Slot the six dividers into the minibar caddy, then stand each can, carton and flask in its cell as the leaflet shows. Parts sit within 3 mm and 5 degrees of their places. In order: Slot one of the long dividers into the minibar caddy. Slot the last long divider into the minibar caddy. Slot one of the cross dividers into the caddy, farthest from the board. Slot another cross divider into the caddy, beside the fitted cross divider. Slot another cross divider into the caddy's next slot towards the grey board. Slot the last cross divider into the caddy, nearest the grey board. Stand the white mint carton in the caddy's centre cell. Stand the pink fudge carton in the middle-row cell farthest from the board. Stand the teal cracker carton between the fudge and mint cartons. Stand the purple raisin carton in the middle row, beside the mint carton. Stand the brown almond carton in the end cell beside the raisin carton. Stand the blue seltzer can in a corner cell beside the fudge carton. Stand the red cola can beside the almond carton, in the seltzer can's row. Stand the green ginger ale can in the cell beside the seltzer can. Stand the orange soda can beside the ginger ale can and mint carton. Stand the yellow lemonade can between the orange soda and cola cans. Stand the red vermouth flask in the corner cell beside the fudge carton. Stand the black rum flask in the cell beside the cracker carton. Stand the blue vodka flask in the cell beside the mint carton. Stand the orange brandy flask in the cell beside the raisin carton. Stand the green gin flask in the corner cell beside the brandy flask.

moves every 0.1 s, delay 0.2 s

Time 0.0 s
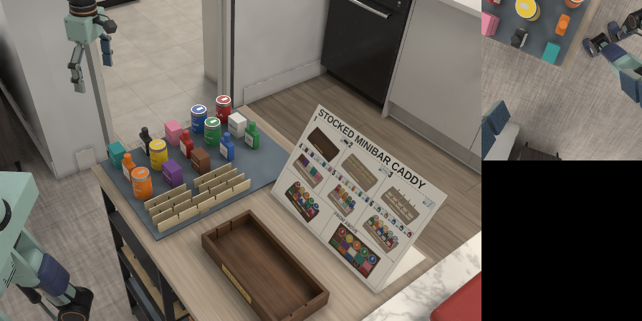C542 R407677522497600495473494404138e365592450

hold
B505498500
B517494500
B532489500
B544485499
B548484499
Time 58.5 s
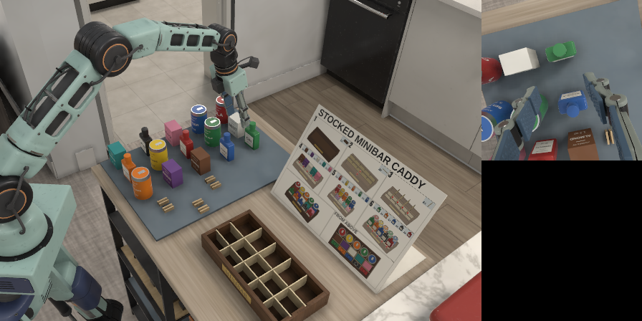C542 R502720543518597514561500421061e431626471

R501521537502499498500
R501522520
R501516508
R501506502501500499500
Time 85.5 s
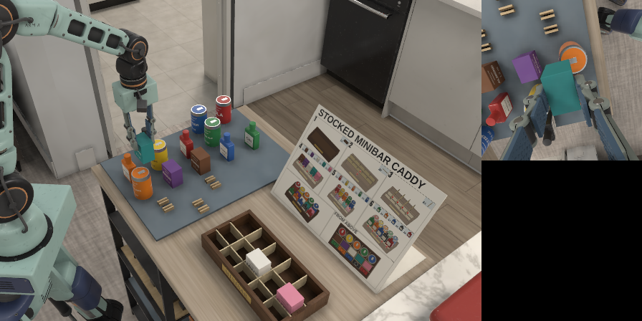C542 R440709495499600500419499442036e393592437

R538503461
R539503460
R540504460
R539504461
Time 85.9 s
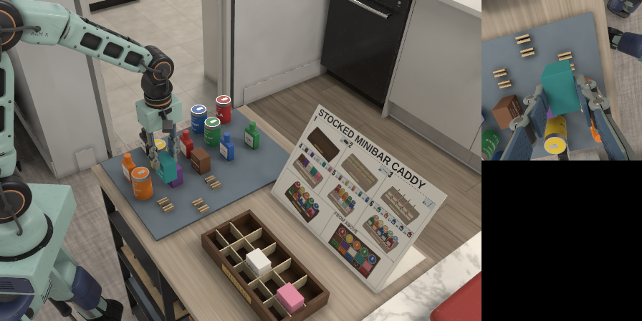C542 R457710478499600500419499442036e397592435

R539503461499501499500
R538503461
R538504462
R540504460
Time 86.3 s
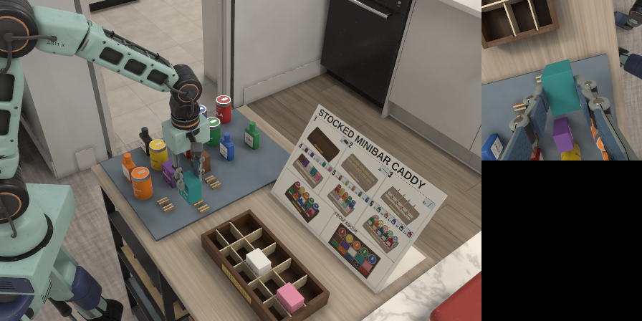C542 R474712461499600500419499442036e405594434

R539503461
R538503461
R539503461
R539504461500500500500
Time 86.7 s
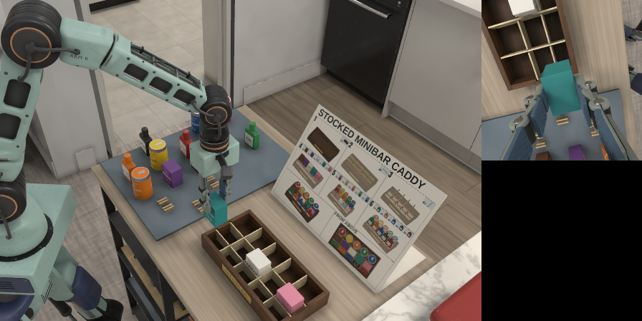C542 R491714444499600500418499442036e416598433

R539505461
R538505462
R537506462
R535508465e527522483
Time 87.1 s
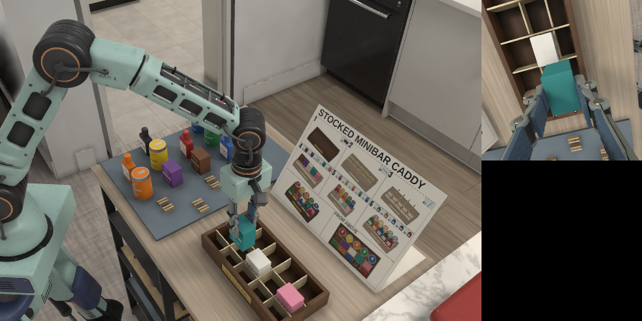C542 R507715427498600500419498442036e430606429

R526510474
R517510483
R508507493
R502502498499500499500
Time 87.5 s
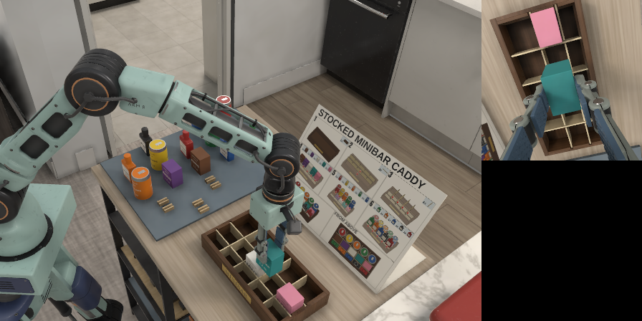C542 R522719412498600500419498442036e442615422

hold
hold
R500505501
R500512500
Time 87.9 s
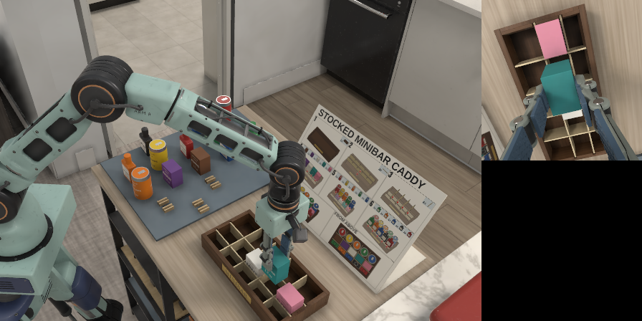C542 R524721410499600499418499442036e443617422

R500521500
R500527500
R500530501
R500529500
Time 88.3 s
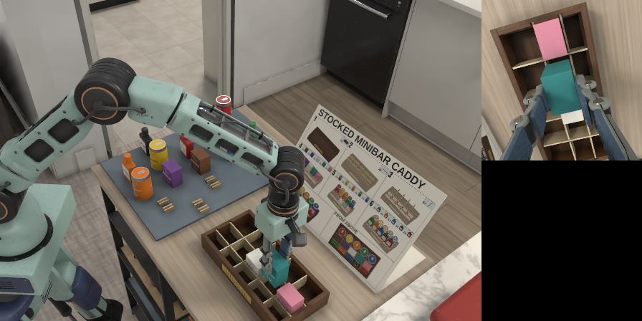C542 R524726410499600499419499442036e445619422

R500522500
R500515500
R500507500
hold
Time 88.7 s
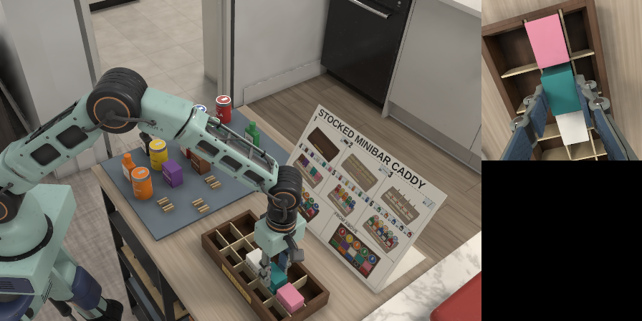C542 R524738410499600499419499442036e449623422

hold
R500500500500500500518
hold
hold
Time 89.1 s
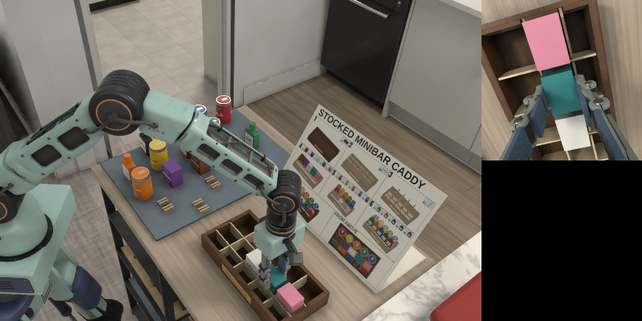C542 R524739410499600499419499442036e450624421

hold
hold
hold
R500496500
R500489500
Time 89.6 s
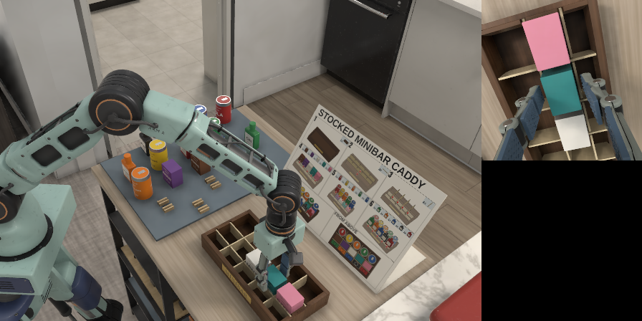C542 R524739410499600499419499442054e450624422

R498479503
R493469508
R486468519
R477477531
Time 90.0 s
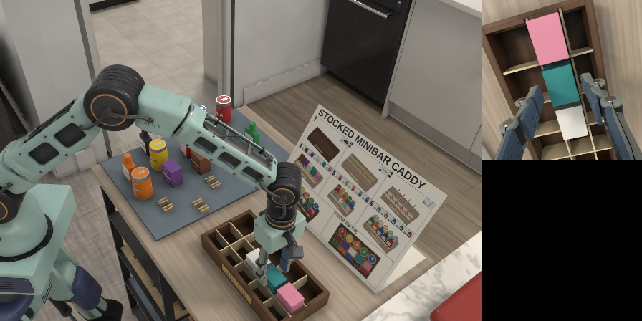C542 R523733411499600500419499442054e448622422

R471488540
R469495543500499501500
R469498542
R469500543500499500500
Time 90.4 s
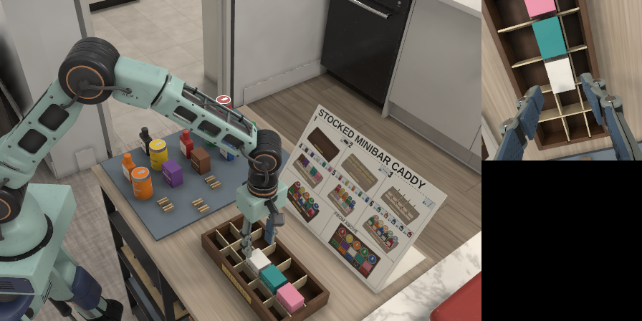C542 R513724425500600499419499442054e438612427

R469500542500499500500
R469499542
R469499542501499501500
R469500542
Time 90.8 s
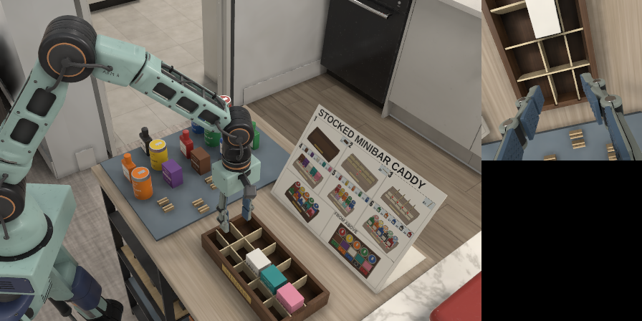C542 R499724444500600499419499441054e428605434

R468500544500499501500
R468499544500499500500
R469499542500499500500
R469500541
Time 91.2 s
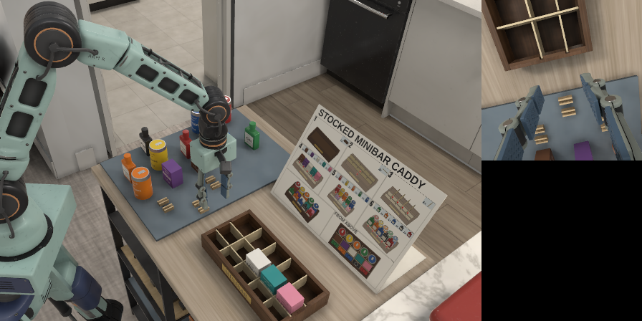C542 R486724462500600499420499440054e420601440

R470500542501499501500
R469499543501498501500
R469499542
R469500543
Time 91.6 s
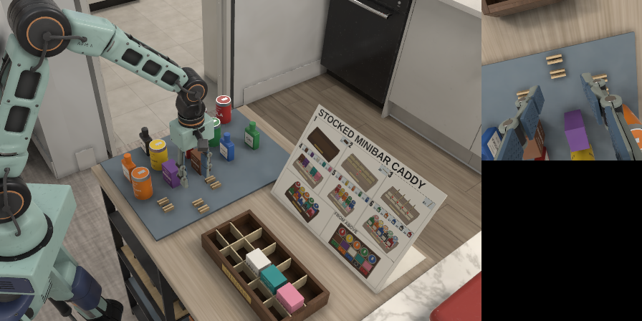C542 R472723481500600499421499439054e413600445

R471504541
R473510537501499500500
R479515528
R488517516
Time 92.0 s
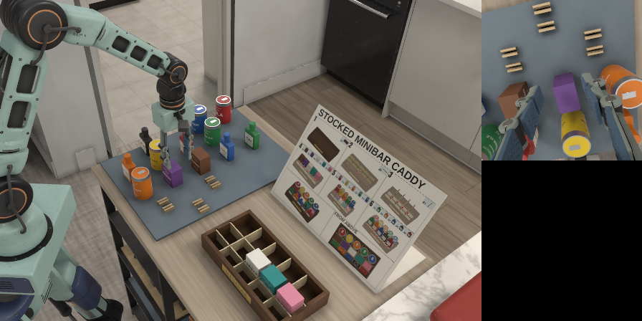C542 R459724499500600499422499438054e409600451

R496514506
hold
R500501500
hold
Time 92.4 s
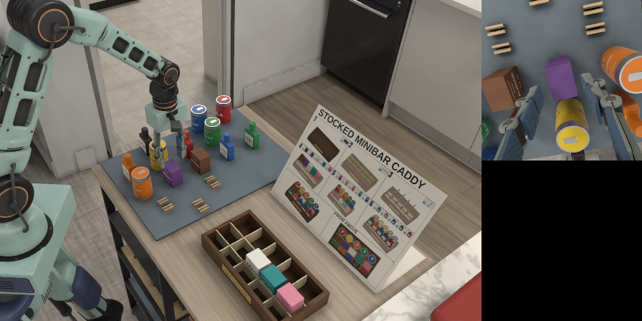C542 R455731505500600500422500437054e409602456

hold
R500504500
R500509500
R500516500
R500520500
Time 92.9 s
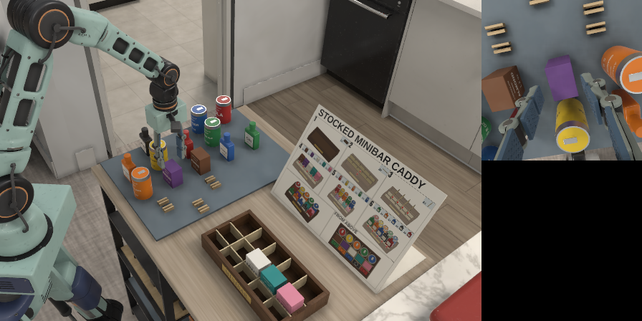C542 R455731505500600500422500437054e410603457

R500518500
R500512500
R500506500
hold
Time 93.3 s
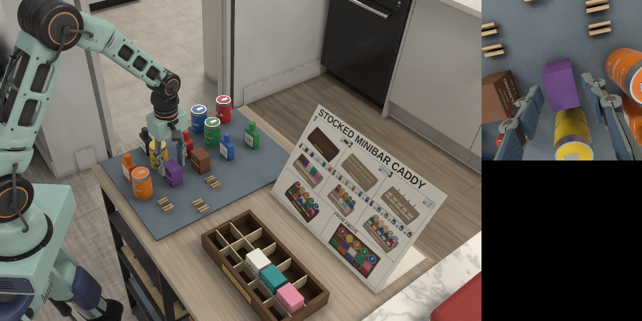C542 R455739505500600500422500437054e413606460

hold
hold
R500500499500500500473
hold
R500500500
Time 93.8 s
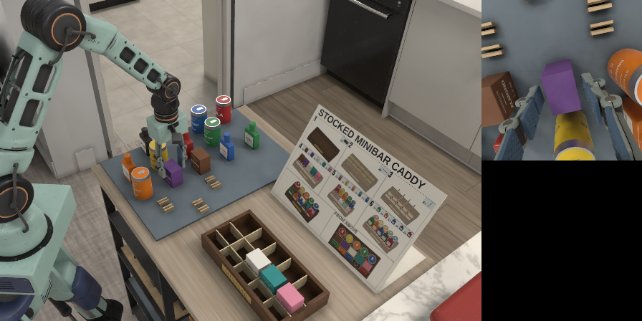C542 R455740505500600500422500437054e413606461

hold
hold
hold
hold
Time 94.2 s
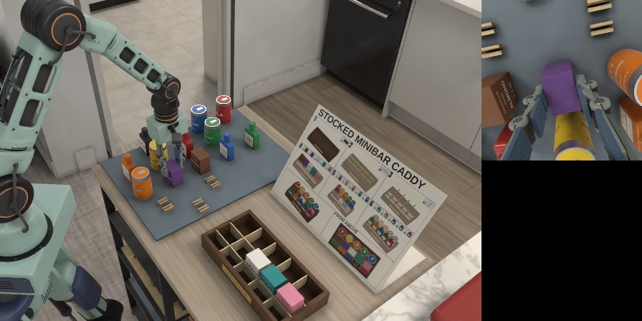C542 R455740505500600500422500437036e413606461

hold
R502496498
R505489494
R511484484500501500500
R520482472
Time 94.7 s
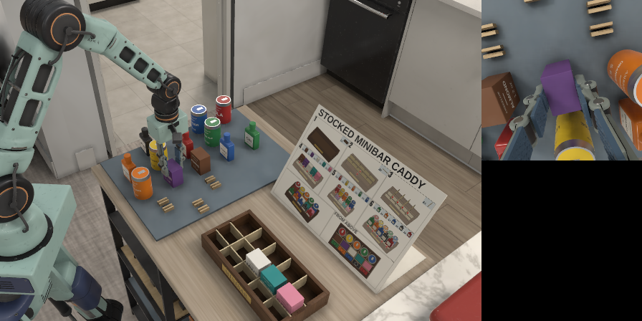C542 R455739504500600500422500437036e413606460

R527483463
R531485458499501500500
R532487456
R534489456500501500500
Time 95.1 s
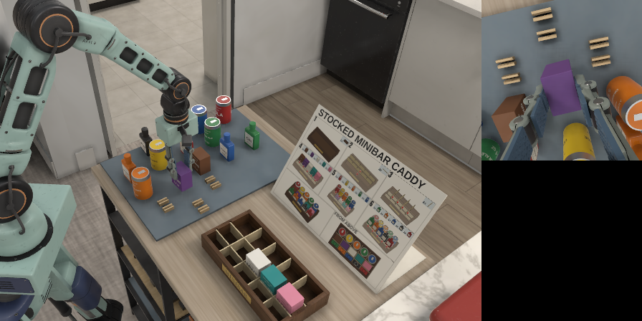C542 R464732492500600500422500438036e413602452

R534491455500502500500
R532492456
R532492456499501500500
R532493456499502500500
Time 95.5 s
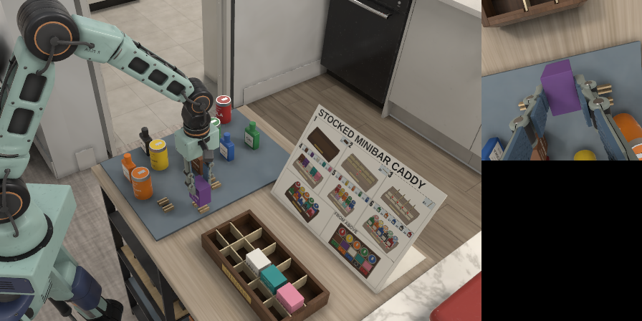C542 R479727472499600500420500440036e417601444

R533493456
R534492456
R532493457500501500500
R531493459
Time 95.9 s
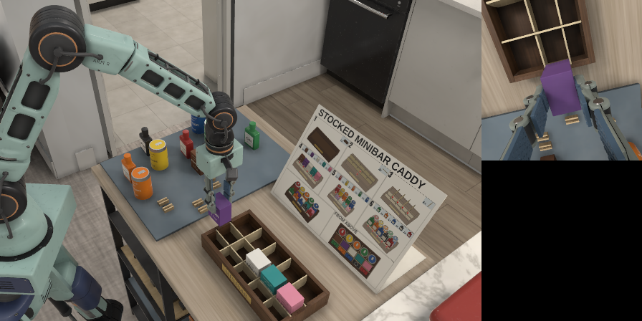C542 R493724453499600500419499441036e422602438

R525494466500501499500
R518496476
R510498486
hold
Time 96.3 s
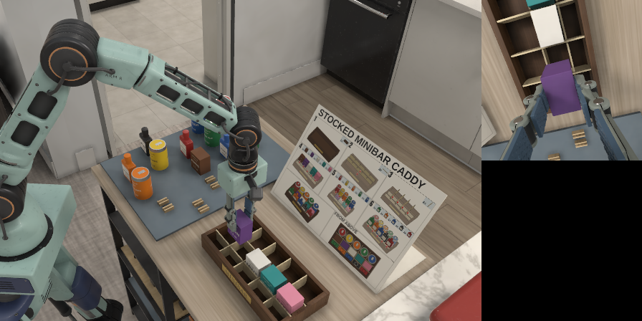C542 R505721437499600501418499442036e429606432

hold
hold
R500505500
R501512500
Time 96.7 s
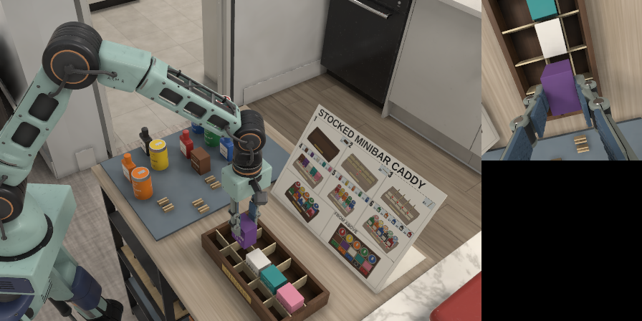C542 R506721435499600500418500442036e431607431

R501521500
R500527500
R499531500
R500529500
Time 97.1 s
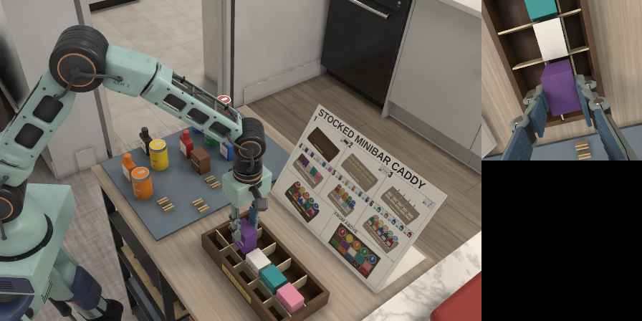C542 R507727435499600500418499442036e433608431

R500523500
R500515500
R499507500
hold
